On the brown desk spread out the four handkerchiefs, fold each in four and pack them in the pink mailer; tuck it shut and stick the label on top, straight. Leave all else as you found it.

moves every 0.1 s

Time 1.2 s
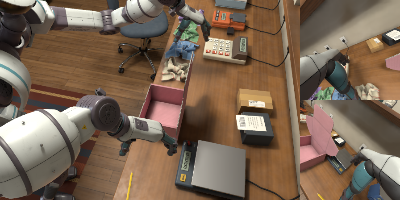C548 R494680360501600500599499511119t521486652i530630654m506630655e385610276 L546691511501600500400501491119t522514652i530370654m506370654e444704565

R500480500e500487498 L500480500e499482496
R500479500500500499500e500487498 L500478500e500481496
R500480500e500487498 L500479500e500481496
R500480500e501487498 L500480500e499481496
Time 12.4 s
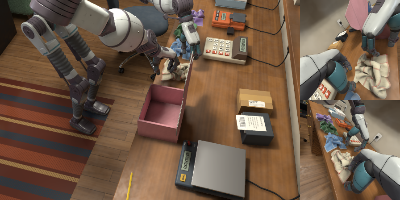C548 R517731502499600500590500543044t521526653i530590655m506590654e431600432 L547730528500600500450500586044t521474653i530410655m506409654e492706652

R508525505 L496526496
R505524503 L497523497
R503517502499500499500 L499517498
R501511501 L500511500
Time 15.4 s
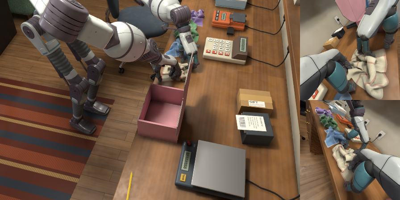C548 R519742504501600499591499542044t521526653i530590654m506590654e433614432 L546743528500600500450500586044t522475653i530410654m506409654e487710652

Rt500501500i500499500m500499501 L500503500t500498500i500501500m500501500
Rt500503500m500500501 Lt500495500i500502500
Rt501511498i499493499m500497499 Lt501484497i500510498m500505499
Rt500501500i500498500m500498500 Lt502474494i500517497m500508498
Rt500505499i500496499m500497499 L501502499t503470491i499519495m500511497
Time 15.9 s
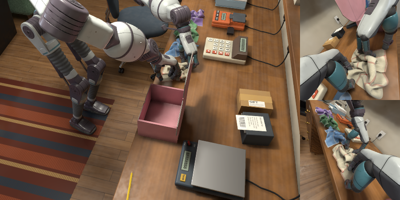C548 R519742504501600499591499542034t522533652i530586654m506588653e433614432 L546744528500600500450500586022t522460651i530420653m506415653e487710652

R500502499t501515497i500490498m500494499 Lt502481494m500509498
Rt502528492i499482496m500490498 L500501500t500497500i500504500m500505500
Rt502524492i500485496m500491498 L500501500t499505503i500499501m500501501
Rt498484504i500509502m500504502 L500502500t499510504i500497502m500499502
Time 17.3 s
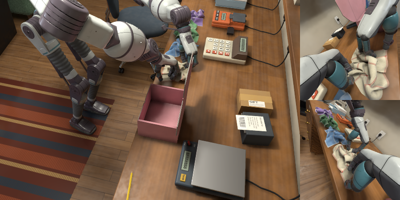C548 R519742504501600499591500542033t521531653i530586655m506584654e433614432 L546744527500600500450500586011t522457652i529426654m506424654e486710652

Rt501511497i500493498m500497499 L501503500t501491498i500506498m500503499
Rt502524493i499484496m500492498 Lt501488497i500507498m500504499
Rt503530490i500481494m500490497 L500503500t500492498
R500502499t502519494i500488496m500493498 Lt500496499i500502500
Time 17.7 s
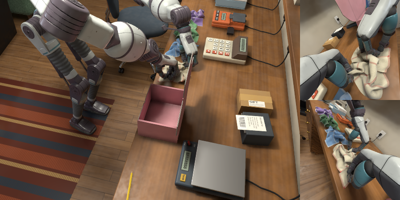C548 R519743504500600499591500542000t523556647i530570651m506575652e433614432 L546744527500600500450500586000t522450651i529431653m506428653e487710652

R500502500t498482506i500510504m500504503 Lt500497499
R500502500t498482506m500505503 Lt500494498i500504499m500502500
R500503500t499490504i500505502m500503502 Lt501492498i500505499
Rt501508498i500496499m500498500 L500503500t502482493i500512496m500506498
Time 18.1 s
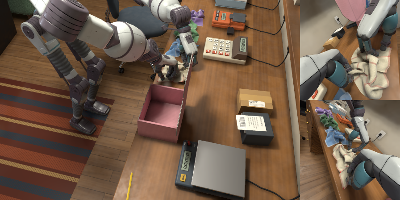C548 R519742504500600499591500542012t522543652i529575653m506576653e433614432 L546744527500600500450500586000t522450651i529431653m506430653e486710652

R501504500t502518495i500490497m500495499 Lt503474489i500517493m501508497
R501503500t503527489i500483494m500491497 L500504500t504472487i499520492m501508497
Rt503524489i500484494m500492497 Lt504472487i499520491
Ri500485494m500494498 Lt505472487i500521491m500506497
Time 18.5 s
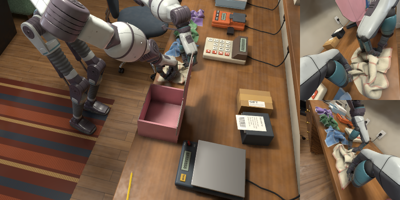C548 R519743504500600499591500542000t522557648i530569652m506567650e434614432 L546744527500600499450501586000t521449651i530432653m506434652e486710652

Rt499485505i500508503m500507504 L501503500t505471487m500507498
R501501500t499488506i499504503m500505505 L500500499500500500500i497520491m500507497
Ri499503502 Lt505472487i492516493m500508497
Ri500500502 Lt505472487
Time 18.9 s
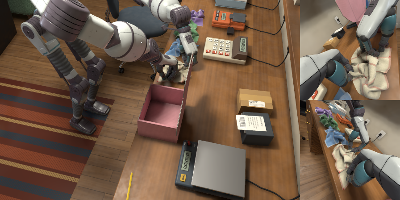C548 R519742504500600500591500542002t522548653i530572654m506570654e434613432 L546744527500600499450501586000t517447650i530434653m505433652e486710652

Rt501512496i500493498m500497499 Lt507472487i497520491
Rt503526489i500484493m500492496 Lm501510496
Rt503527489i499484493m500491496 Lt510471486
Rt502515494i499491496m500497499 Lt510470486i504522490
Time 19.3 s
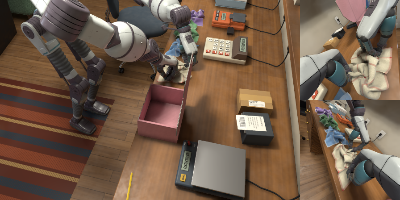C548 R519743504500600500591500542000t521556650i530568653m506564652e434614432 L546743527500600499450501586000t515448651i525433653m505433653e486710652

Rt500489503i500503502m500506503
Ri500504502 Lm502510495
Rm500505502 Lt509469486
Rm500503501 Li500522490
Rt500496501i501504502m500503501 Lm501510495
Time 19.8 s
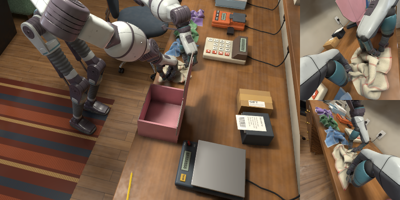C548 R519742504500600500591500542000t521548652i529569654m506569654e434613432 L546743527500600499450501586000t517447651i530434654m506433653e486710652

Rt501495501i501505502m500503501 L500501500
Rm500503501 L501498500
L504493500t508469485m501511495
Rt500497501i500506501 L508487500
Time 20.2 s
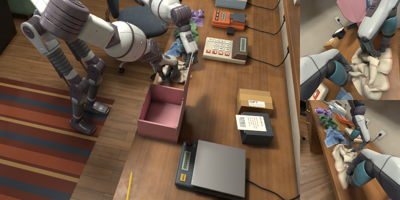C548 R519742504500600500591500542004t522545653i530569654m506571654e434613432 L547741527500600499450501586000t518447651i530434654m506433653e487709652

L512485500501500501500
Rm500502501 L516491500
L519498500
L522501500
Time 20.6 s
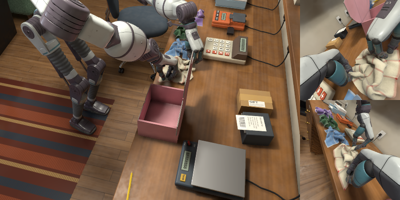C548 R519742504500600499591500542005t521545653i530572655m506571654e434613432 L554738527499600500450499586000t518447651i530434654m506434654e491707650

L524500499
L526501499
L529501499
Rm499502502 L532502498
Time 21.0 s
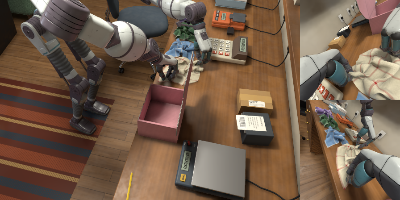C548 R519742504500600499591500542006t521545653i530572655m506571654e434613432 L566739527499600501450499586000t518447651i530434654m506434654e495704646

L534501498
Ri500502501 L532502498
L528501498
Rm500503501 L521501498
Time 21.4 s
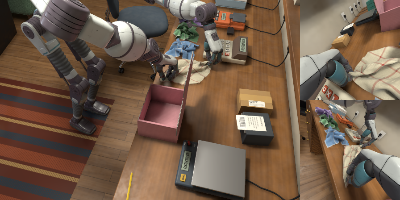C548 R519742504500600499591500543006t521545653i530572655m505570655e434613432 L578739526499600501450499586000t518447651i530434654m506434654e501700640

L513501499
Rm500504501
Ri500501501
hold
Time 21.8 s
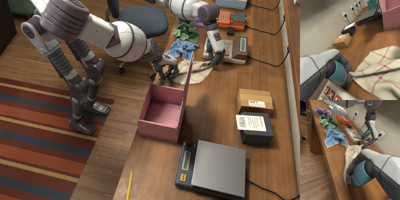C548 R519742504501600500591500542007t521544653i530571655m506572655e434613432 L580739526499600501450499586000t518447651i530434654m506434654e502699639

hold
L501500500
Rt500500501
Rm501501501
Ri500501500 L501501500
Rt500500499
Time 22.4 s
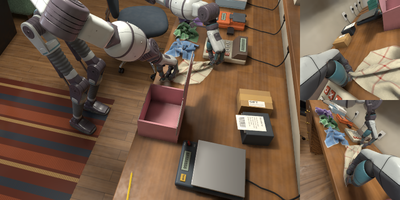C548 R519742504500600499591500542007t521545654i530572655m506572655e434613432 L580739526499600501450499586000t518447651i530434654m506434654e502699639

hold
Ri500500499m499500500 L501500499
hold
Rt500501500
hold
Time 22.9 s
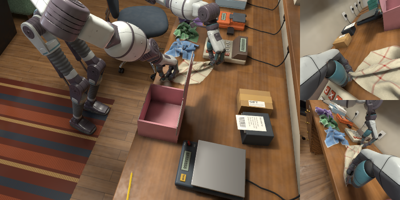C548 R519742504500600499591500542006t522545653i530572654m506571654e434613432 L581739526499600500450499586000t518447651i530434654m506434654e502699638

hold
R499498499t500497500i500502500m500504501 L501501500500502500500
R498491499500501500500t500492500i500506500m500508501 L501500499499504500500
R496479500500502500500t500489500i500509500m500511500 L501498499499507499500
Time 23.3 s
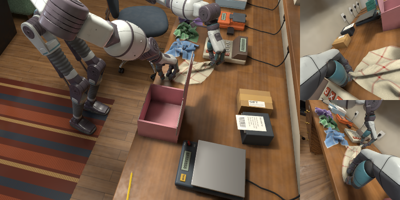C548 R519740503500600499591500542016t521540653i530576654m506577655e433612432 L581739525500600500453500588000t518447651i530434654m506434654e502698638

R492469500501502500500t500489500i500510500m500510499 L500497499500510499500
R488463499501503500500m500506499 L500497498500513500500
R484464498500503501500t500497500m500502500 L501498498500515500500
R481466497500504501500 L502499497500515500500
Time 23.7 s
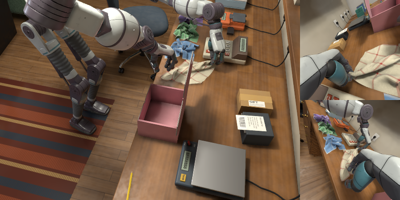C548 R513724503500600500592500538032t521532653i530584654m505585654e427602429 L581738525501600500471500596000t517447651i530434654m506434654e505695638

R478467496500504501500 L502500497500515500500
R472469494500504501500 L501499497500515501500
R468470493500504501500 L502498497500515501500
R463473492500504500500 L502499497500515500500
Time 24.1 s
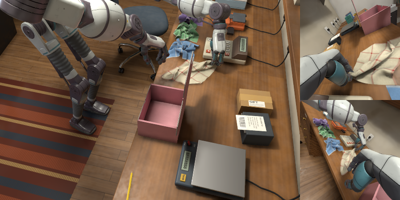C548 R501711501500600500595500532032t521532653i530584654m505585655e413593424 L582737523500600500493500600000t517447651i530435654m506433654e509692634

R460475491500504500500 L502499497500515500500
R456478490500505501500 L502499497500515500500
R454480489500505501500 L503499497500515500500
R454484489500504501500 L502501498500514500500
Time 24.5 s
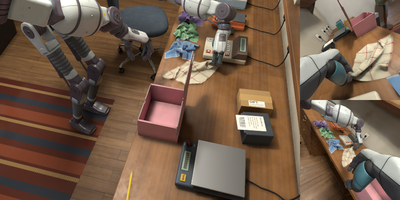C548 R482702497501600500597499525032t521532653i530584654m505584655e391589419 L583737522501600499515501599000t517447651i530435654m506433654e512687628

R458488490500503501500 L502500498500512500500
R469493493500502501500 L501500498501508500500
R481497495 L501500499501505500500
R492500497
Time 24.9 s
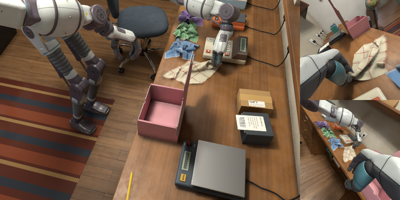C548 R470699494501600500597499523032t521532653i530584654m505584655e373591417 L583737521501600500526500597000t517447651i530435654m506433654e514684623

hold
L501500500
hold
hold
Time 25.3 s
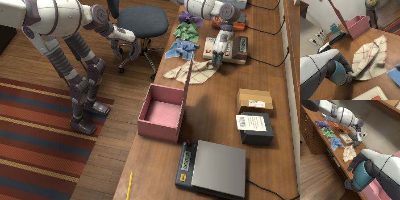C548 R471700494500600500597500523032t521532653i530584654m505584655e373590417 L584737522501600500526500597000t517447651i530435654m506433654e514684623

hold
L499500500
L498500500
hold
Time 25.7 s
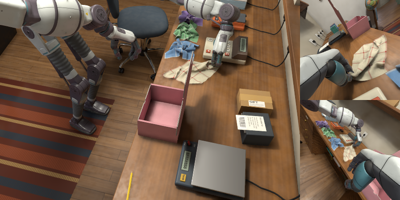C548 R470700494500600500597500523032t521532653i530584654m505584655e373590417 L583737521501600500526500597000t517447651i530435654m506433654e514684623

hold
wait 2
R500500499500501500500
R499500497
R499500494499502500500
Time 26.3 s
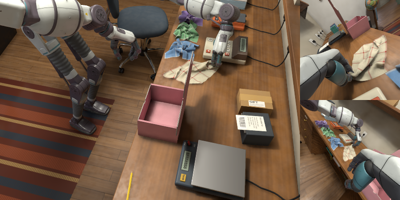C548 R470700493500600500598500522032t521532653i530584654m505584655e372590417 L583737521501600500526500597000t517447651i530435654m506433654e514685623

R499499491499502500500 L500500500
R499499489499503500500
R499499487499503500500
R498499485498504499500e488499500
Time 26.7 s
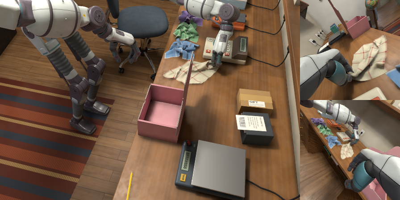C548 R470699488500600498598500518032t521532653i530584654m505584655e368591416 L583737521501600500526500597000t517447651i530435654m506433654e514685623

R497498483498505499500
R496498481498506500500
R496499479498506500500e482503500
R496498477497506499500e482500501
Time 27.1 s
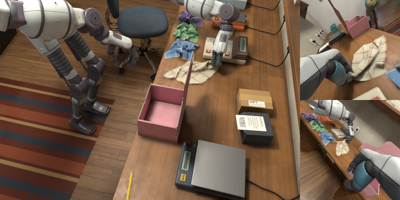C548 R468699480501600496600500509032t521532653i530584654m505584655e361591417 L583737521501600500526500597000t517447651i530435654m506433654e514684623

R495499476497507500500
R494499476498508500500
R493499476498508499500e478507502
R492499475498508499500e476506502
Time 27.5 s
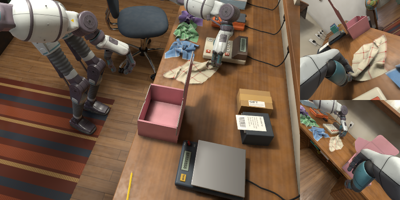C548 R465698469501600492600499498032t521532653i530584654m505584655e352593417 L583737521501600500526500597000t517447651i530435654m506433654e514685623

R492499475498508500500e477508502
R491500476499509500500e478511503
R490502477499509499500e478513504
R491503479499509499500e478515503
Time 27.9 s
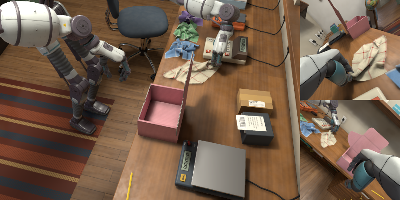C548 R461698459501600491599498485032t521532653i530584654m505584655e342598419 L583737521501600500526500597000t517447651i530435654m506433654e514685623

R491503480499509499500e477517503
R491504482500509500500e478520503
R491506484501509500500e479522504
R492507486501509499500e481524505
